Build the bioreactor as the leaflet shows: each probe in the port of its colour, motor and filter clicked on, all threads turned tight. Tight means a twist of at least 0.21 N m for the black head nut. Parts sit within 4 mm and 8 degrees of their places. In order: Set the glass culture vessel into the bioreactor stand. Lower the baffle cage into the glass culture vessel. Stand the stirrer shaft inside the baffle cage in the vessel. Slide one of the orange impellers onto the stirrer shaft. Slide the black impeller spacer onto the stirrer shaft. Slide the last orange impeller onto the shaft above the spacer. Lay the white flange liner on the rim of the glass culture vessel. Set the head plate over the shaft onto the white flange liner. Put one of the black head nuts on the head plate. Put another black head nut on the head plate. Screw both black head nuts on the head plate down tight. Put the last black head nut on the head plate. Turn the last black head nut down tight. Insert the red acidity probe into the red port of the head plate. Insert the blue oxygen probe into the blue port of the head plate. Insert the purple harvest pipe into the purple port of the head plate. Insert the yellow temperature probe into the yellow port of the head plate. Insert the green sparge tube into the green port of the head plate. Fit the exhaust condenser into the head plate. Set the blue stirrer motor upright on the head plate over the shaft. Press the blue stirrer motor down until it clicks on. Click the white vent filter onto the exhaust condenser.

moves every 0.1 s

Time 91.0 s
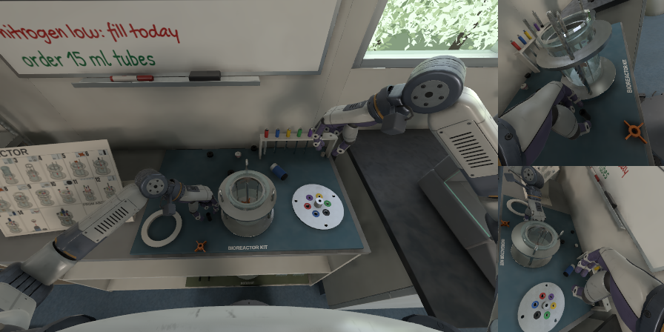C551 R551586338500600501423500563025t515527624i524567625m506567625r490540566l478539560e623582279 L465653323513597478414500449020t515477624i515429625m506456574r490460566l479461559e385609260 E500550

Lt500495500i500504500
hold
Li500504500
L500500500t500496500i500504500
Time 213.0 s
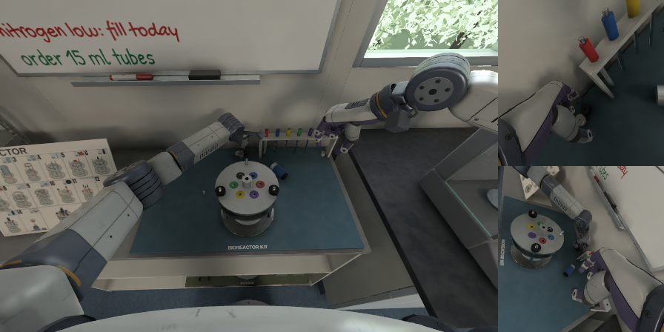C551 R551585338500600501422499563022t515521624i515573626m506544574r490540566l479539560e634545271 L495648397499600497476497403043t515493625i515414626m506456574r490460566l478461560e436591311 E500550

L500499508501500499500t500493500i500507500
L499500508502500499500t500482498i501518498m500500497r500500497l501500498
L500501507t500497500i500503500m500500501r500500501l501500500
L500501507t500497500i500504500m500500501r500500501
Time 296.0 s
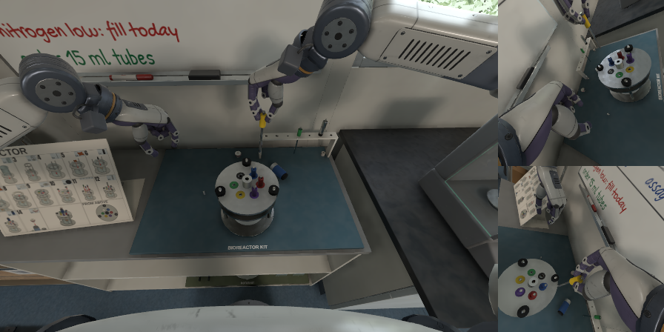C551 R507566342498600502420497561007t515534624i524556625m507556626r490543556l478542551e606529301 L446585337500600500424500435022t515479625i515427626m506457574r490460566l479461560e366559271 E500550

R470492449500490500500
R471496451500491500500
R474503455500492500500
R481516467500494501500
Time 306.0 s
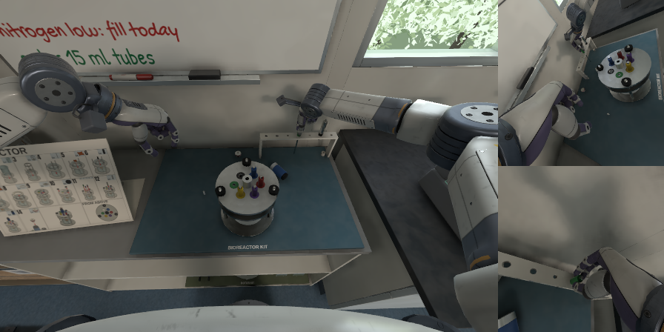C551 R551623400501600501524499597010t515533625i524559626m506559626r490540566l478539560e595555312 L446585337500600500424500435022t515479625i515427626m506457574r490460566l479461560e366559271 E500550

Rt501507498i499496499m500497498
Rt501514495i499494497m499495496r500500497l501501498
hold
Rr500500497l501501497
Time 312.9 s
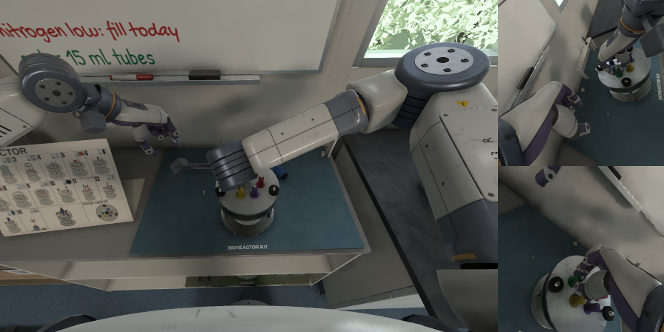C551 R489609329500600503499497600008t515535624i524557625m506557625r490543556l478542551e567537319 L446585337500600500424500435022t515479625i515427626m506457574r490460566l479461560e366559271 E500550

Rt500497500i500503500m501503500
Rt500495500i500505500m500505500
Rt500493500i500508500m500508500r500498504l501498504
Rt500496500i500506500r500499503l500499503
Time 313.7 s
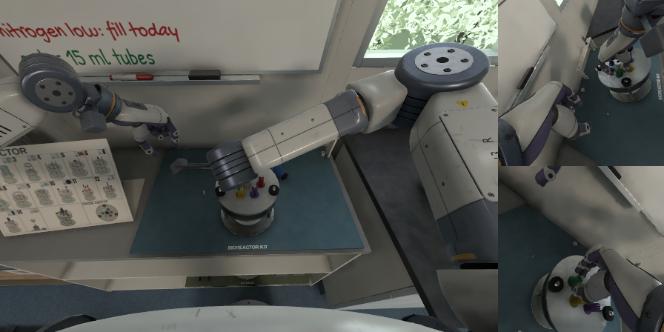C551 R489609329500600503499497600023t515528624i524566625m507566625r490541563l478540557e567537319 L446585337500600500424500435022t515479625i515427626m506457574r490460566l479461560e366559271 E500550

Rr500500502
Rr500500502
Rr500500502l501500501
R500493500r500499501
R500479500r500499501e502484496
R506467505500501500500t500494500i500507500m500506500
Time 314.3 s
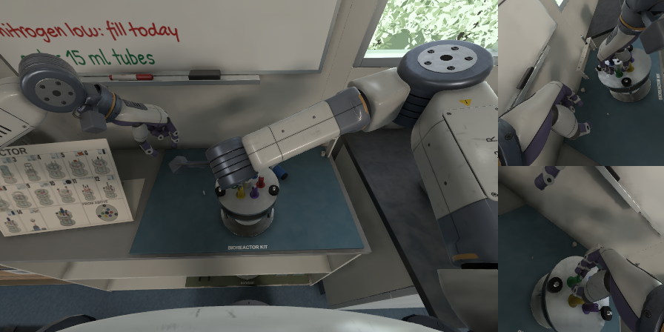C551 R489607329500600503499497600023t515528624i524565625m507566625r490540566l479539559e568535318 L446585337500600500424500435022t515479625i515427626m506457574r490460566l479461560e366559271 E500550

R517463514500503500500
R530472525500505500500
R539486534500507501500
R544499538500508500500t500499500e540502489
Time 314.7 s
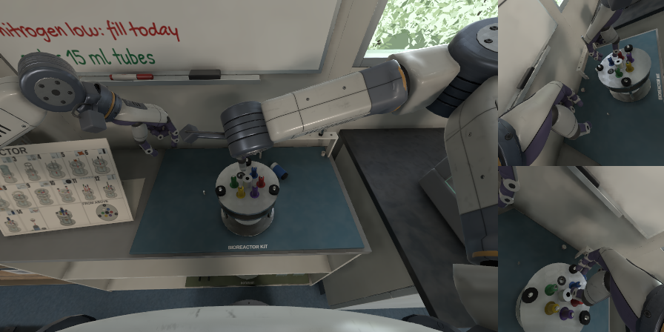C550 R498595337500600503505497600035t515522624i524572625m507572625r490540566l479539559e579529315 L446585337500600500424500435022t515479625i515427626m506457574r490460566l479461560e367559271 E500550

R546504539500508500500e537504488
R545504538500508500500e534505488
R545504538500508500500e531506488
R545504538500508500500e528506488
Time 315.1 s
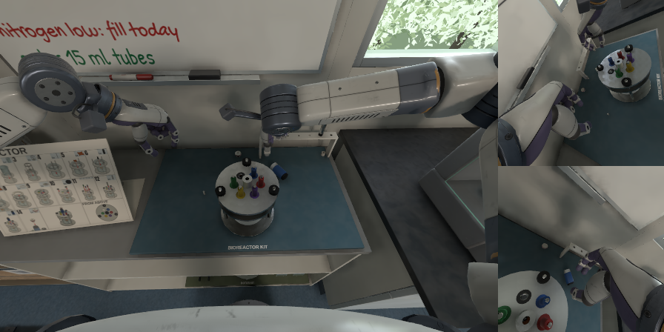C551 R516597352500600503515497599035t515522624i524572625m507572625r490540566l479539559e592532310 L446585337500600500424500435022t515479625i515427626m506457574r490460566l479461560e366559271 E500550

R546505539500508500500e524508489
R545504538500508500500e520507490
R546504538500508500500e517506491
R545503538500508500500
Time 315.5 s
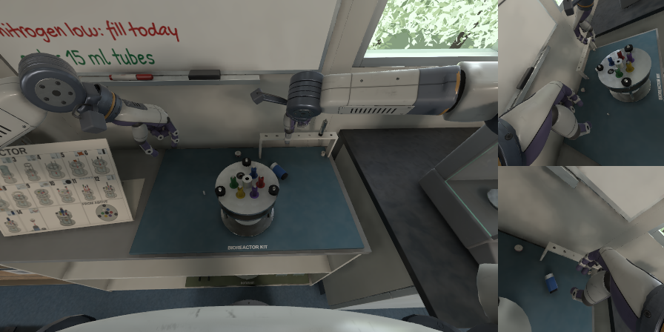C551 R531599365500600502524498597035t515522624i524572625m507572625r490540566l479539559e601534306 L446585337500600500424500435022t515479625i515427626m506457574r490460566l479461560e366559271 E500550

R546504539500508500500
R546504539500508499500
R546504539501509499500
R544504538501508500500e502506500
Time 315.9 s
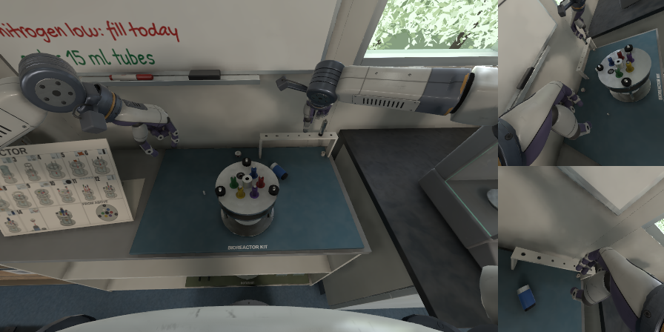C551 R549600380501600502534498594035t515522624i524572625m507572625r490540566l479539559e605537304 L446585337500600500424500435022t515479625i515427626m506457574r490460566l479461560e366559271 E500550

R544504538501508500500e499505502
R544504538500508500500e496506504
R544505537500508500500e493509507
R536510530500507500500
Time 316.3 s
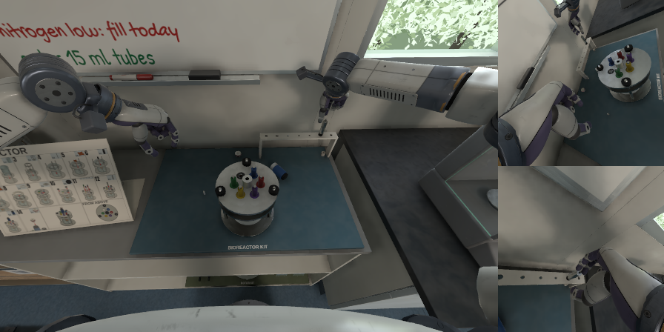C550 R568602396501600501546498589035t515522624i524572625m507572625r490540566l479539559e604540306 L446585337500600500424500435022t515479625i515427626m506457574r490460566l479461560e366559271 E500550

R523517519
R510518508
R502511503
hold
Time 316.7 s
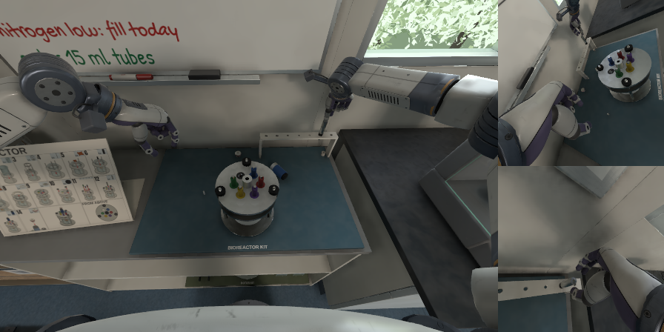C551 R574607401501600501549498587035t515522624i524572625m507572625r490540566l479539559e602544307 L446585337500600500424500435022t515479625i515427626m506457574r490460566l479461560e366559271 E500550

R499500500
hold
R500501500
R500508500500501500500
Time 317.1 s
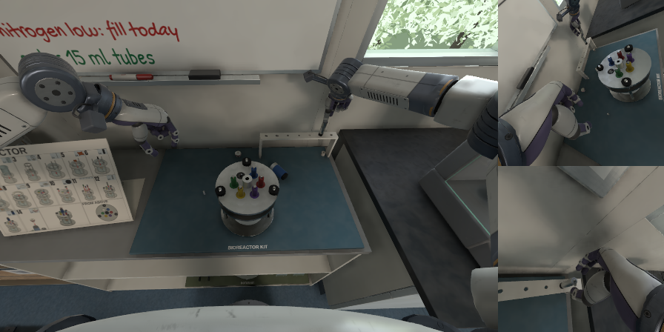C551 R574608401501600502549498587035t515522624i524572625m507572625r490540566l479539559e602544307 L446585337500600500424500435022t515479625i515427626m506457574r490460566l479461560e366559271 E500550

R499516499
R499521499499501500500
R500521500
R500514500
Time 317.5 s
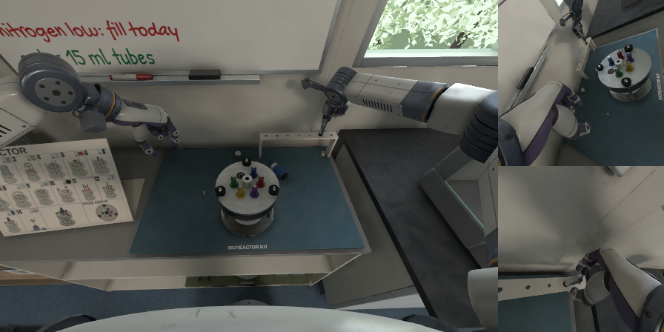C551 R574613401501600501550499587035t515522624i524572625m507572625r490540566l479539559e601547308 L446585337500600500424500435022t515479625i515427626m506457574r490460566l479461560e366559271 E500550

hold
hold
R501499500t500505500i500495500m500495500
hold
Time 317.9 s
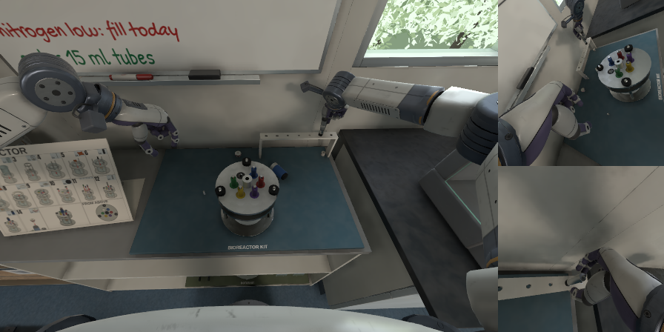C550 R574616401501600501550499587034t515522624i524571625m507571625r490540566l479539559e601548308 L446585337500600500424500435022t515479625i515427626m506457574r490460566l479461560e366559271 E500550

Ri500495500m500495500
Rt500503500i500495500m500495500
Rt500503500i500495500m500495500
Rt500503500i500495500m500495500
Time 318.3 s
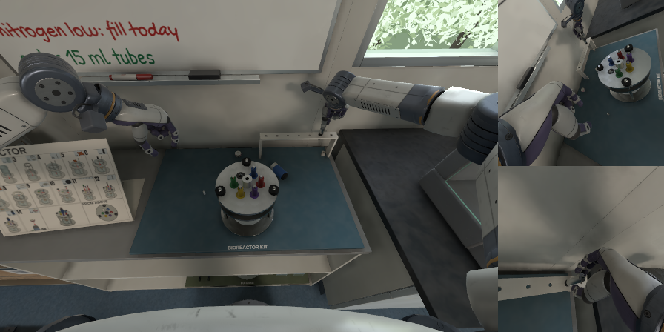C551 R574616401501600501550499587022t515527624i524564625m507564625r490540566l479539559e601548308 L446585337500600500424500435022t515479625i515427626m506457574r490460566l479461560e366559271 E500550

Rt500504500i500495500m500495500
Rt500504500i500495500m500495500
Rt500504500i500494500m500495500
Rt500501500i500494500m500494500
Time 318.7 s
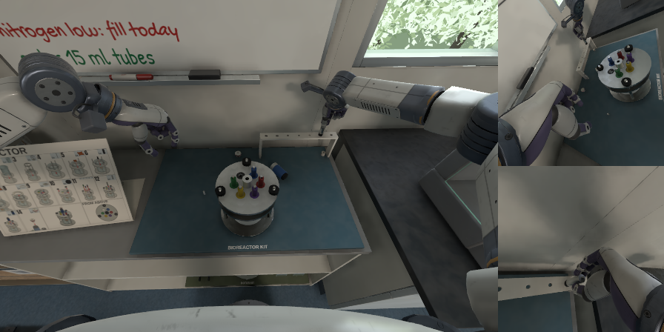C551 R574616401501600501550499587013t515531624i524559626m507559626r490540566l479539559e601548308 L446585337500600500424500435022t515479625i515427626m506457574r490460566l479461560e366559271 E500550

Rt500503499i499498499m499498499
Rt501512497i498496498m499495497r500500498l500500499
Rt502521493i498493497m499493496r500500497l500500497
Rt502522492i498491496m500491495
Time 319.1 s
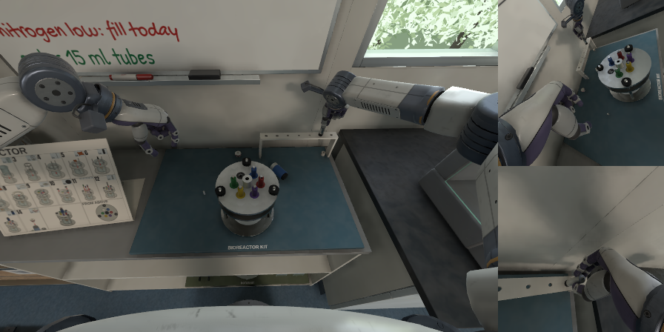C551 R574616401501600501550499587011t516532624i524557625m506557625r490540565l479540559e601548308 L446585337500600500424500435022t515479625i515427626m506457574r490460566l479461560e366559271 E500550

Rt501521492i498489496m500490495r500500497
Rt501520493r500500497l501501498
Rm499489495l501501498
Rr500500497l501501498
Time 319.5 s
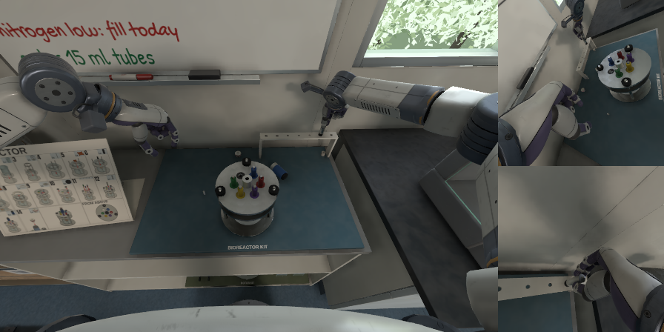C551 R574616401501600501550499587009t516533624i524557625m507557625r490540561l479540555e601548308 L446585337500600500424500435022t515479625i515427626m506457574r490460566l479461560e366559271 E500550

hold
Rr500501497l500500498
R500497500
R500492500r500501498l500500498e499494501
R500482500e500487499
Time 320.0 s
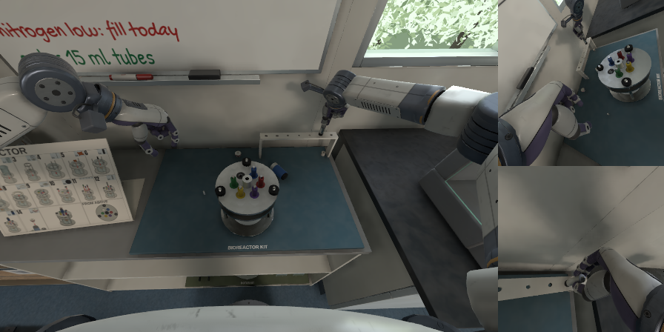C551 R574615401501600501550499587009t516533624i524557625m507557625r490541558l479541552e601547308 L446585337500600500424500435022t515479625i515427626m506457574r490460566l479461560e366559271 E500550

R499471500
R499461499r500501499l500501499
R499456499
R493457494500499500500
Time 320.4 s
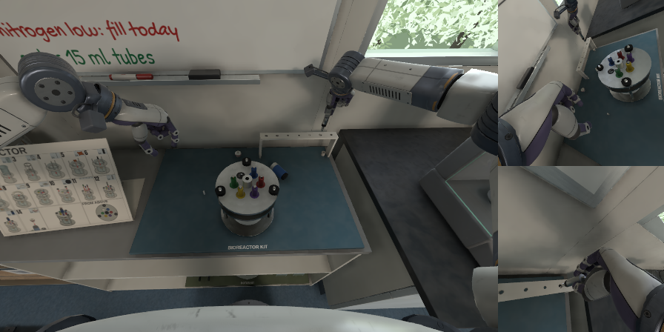C551 R574602401501600501550499587009t516533624i524557625m507557625r490542557l478541551e602541307 L446585337500600500424500435022t515479625i515427626m506457574r490460566l479461560e366559271 E500550

R483461486500497500500r499501499
R470470476500494500500e505481493
R460481469500492500500e504484494
R453489464499491500500e502487495
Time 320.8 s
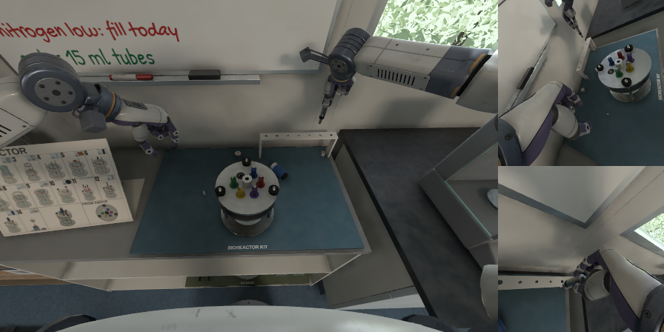C551 R564590393501600501544498590009t516533624i524557625m507557625r490543556l478542551e604534304 L446585337500600500424500435022t515479625i515427626m506457574r490460566l479461560e366559271 E500550

R452493462499491500500e499490498
R451493462499491500500e497490499
R451492461499491500500e494490501
R451492462499491501500e491490503
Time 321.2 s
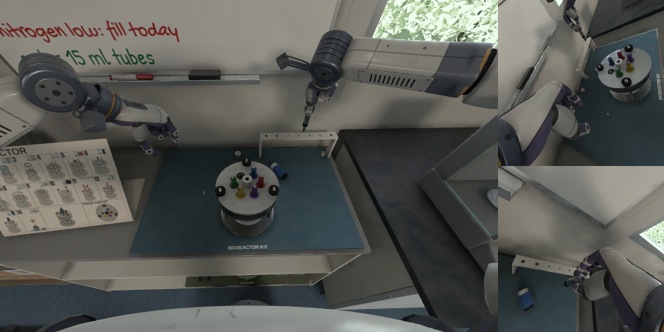C551 R548587380502600501534498594009t516533624i524557625m507557625r489543556l478542551e603530304 L446585337500600500424500435022t515479625i515427626m506457574r490460566l479461560e366559271 E500550

R451491462500491501500e489490504
R451492462500491500500e485490506
R452493462499490500500e482490507
R451492462499490500500e479489508
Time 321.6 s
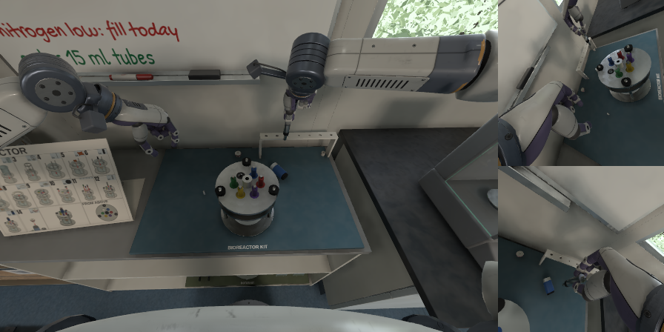C551 R527584364501600501521499598009t516533624i524557625m507557625r489543556l478542551e597526306 L446585337500600500424500435022t515479625i515427626m506457574r490460566l479461560e366559271 E500550

R451492462499491500500e476489509
R451493461499491500500e473490510
R451492462499491501500e470489509
R453495463499491501500e469490509
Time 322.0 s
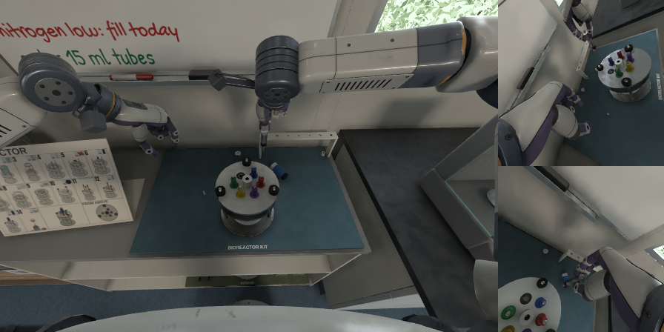C551 R508581349501600500509499600009t516533624i524557625m507557625r489543556l478542551e587522309 L446585337500600500424500435022t515479625i515427626m506457574r490460566l479461560e366559271 E500550

R455501465500491500500e467493509
R465512472500493500500e472500509
R479524483500496500500e481509509
R491532493e490515509
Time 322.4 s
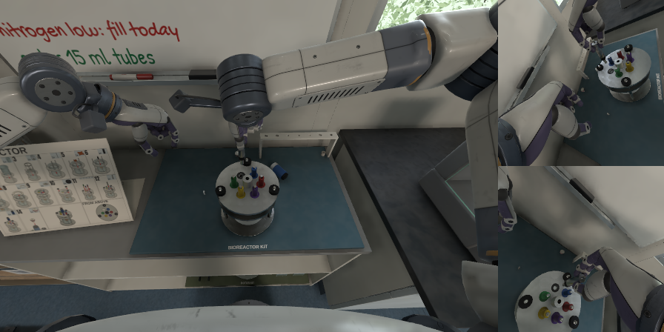C550 R494584338501600501500499600009t516533624i524557625m507557625r489543556l478542551e577521313 L446585337500600500424500435022t515479625i515427626m506457574r490460566l479461560e367559271 E500550

R498534498e494517508
R500527500e497512505
R500514500e500508503
R500503500500499500500e501501500
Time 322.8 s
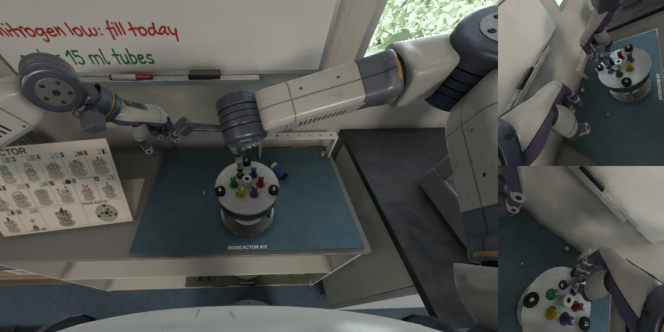C551 R493595338501600500500500600009t516533624i524557625m507557625r489543556l478542551e574526315 L446585337500600500424500435022t515479625i515427626m506457574r490460566l479461560e366559271 E500550

R500499500e501500500
hold
hold
R501502501
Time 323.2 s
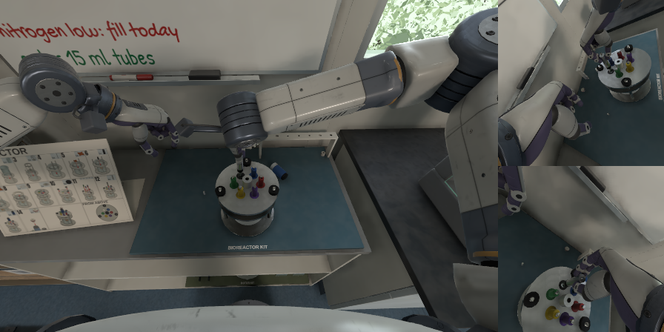C551 R493595338501600500499500600009t515533624i524557625m507557625r489543556l478542551e575527315 L446585337500600500424500435022t515479625i515427626m506457574r490460566l479461560e366559271 E500550

R501505502499500501500
R501508501
R501508501
hold
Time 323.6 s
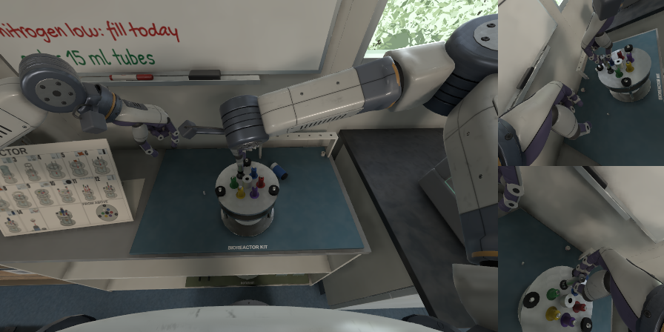C551 R494597338500600500499500600009t515533624i524557625m507557625r489543556l478542551e576529315 L446585337500600500424500435022t515479625i515427626m506457574r490460566l479461560e366559271 E500550

R500502500
hold
hold
R500504500
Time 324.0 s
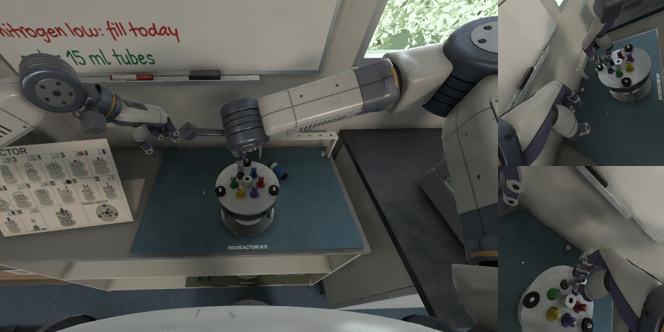C551 R494598338500600500499500600009t515533624i524557625m507557625r489543556l478542551e576529315 L446585337500600500424500435022t515479625i515427626m506457574r490460566l479461560e366559271 E500550

R500508500
R500511499
R500510499t500520493
R499507499501500500500
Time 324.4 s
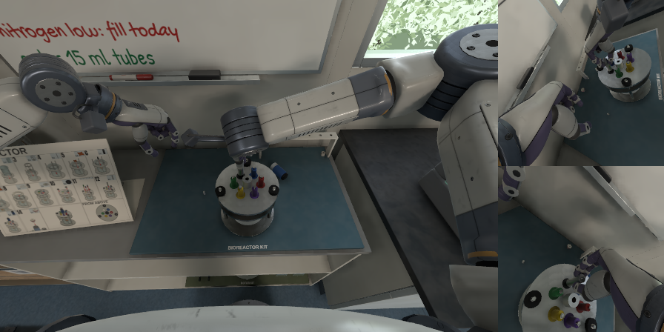C551 R494602338500600500499500600009t515533624i524557625m507557625r489543556l478542551e575531316 L446585337500600500424500435022t515479625i515427626m506457574r490460566l479461560e366559271 E500550

Rt500515495i498492497m499492496
R500501500t500505499i500497499m500497499
Rt501499500i500501500m500501500
Rt501497500i500504500m500503500
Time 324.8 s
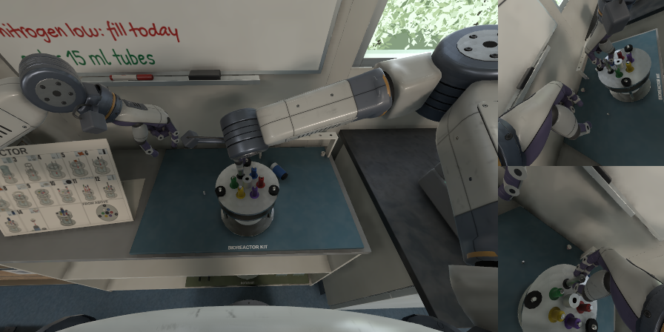C550 R494602338500600501499499600011t515532624i524558626m506558626r489543556l478542551e575531316 L446585337500600500424500435022t515479625i515427626m506457574r490460566l479461560e366559271 E500550

Rt501495500i500505500m500505500
Rt500490500i500512500m500512500r500500503l500498504
Rt500493500i500510500m500510500r500499504l500499503
Rt500497500i500506500m500506500r500498507l501498506
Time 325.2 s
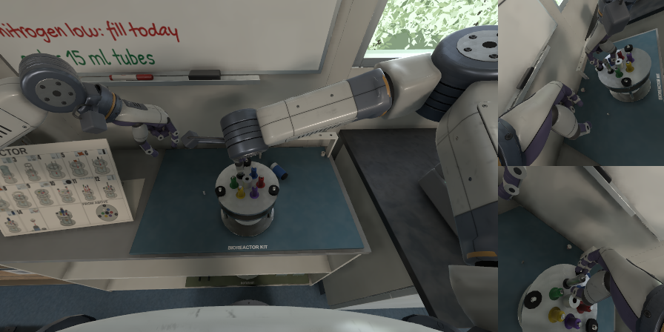C551 R494602338500600500499500600031t515523624i524569625m506569625r490542559l478540554e575532316 L446585337500600500424500435022t515479625i515427626m506457574r490460566l479461560e366559271 E500550

Rt500501500r500499504l501500503
Rr500501504l500500503
Rr500500502l500500502
Rr500500502
hold
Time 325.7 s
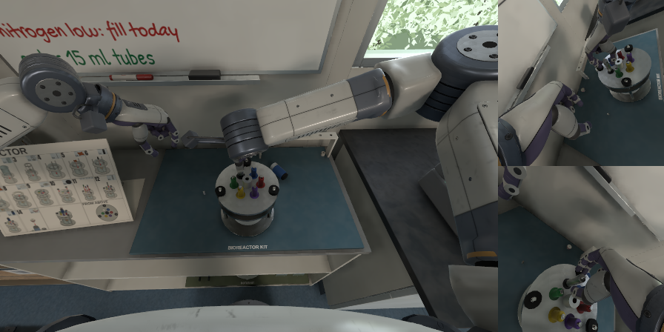C551 R494602338500600500499500600031t515524624i524570625m506570625r490541565l478539559e575531316 L446585337500600500424500435022t515479625i515427626m506457574r490460566l479461560e366559271 E500550

Rr500500501l501500501
Rr500499501
hold
R500496500r500499501
R500489500
R500482500
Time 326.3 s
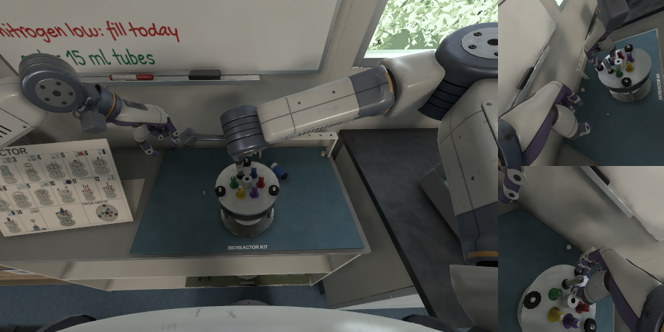C551 R494600338500600500499500600031t515524624i524570625m506570625r490540566l479540559e575531316 L446585337500600500424500435022t515479625i515427626m506457574r490460566l479461560e366559271 E500550

R500480500
R500485500e501489496
R500492500
hold
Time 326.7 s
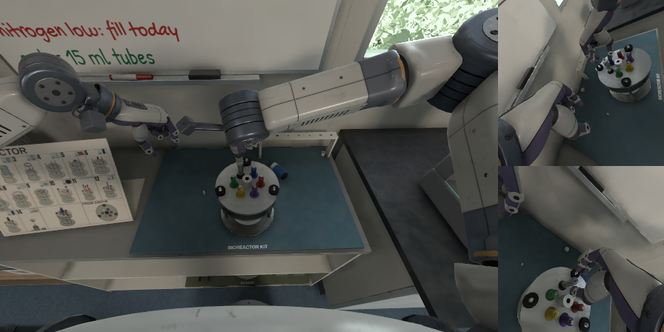C551 R494594338500600500499500600031t515524624i524570625m506570625r490540566l479540559e576527315 L446585337500600500424500435022t515479625i515427626m506457574r490460566l479461560e366559271 E500550

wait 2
Rt499499500i499502500m500499500
Rt499492502i498511502m499491494
Rt499479502i496523502m499478478
Rt500470499i494529499m499478463
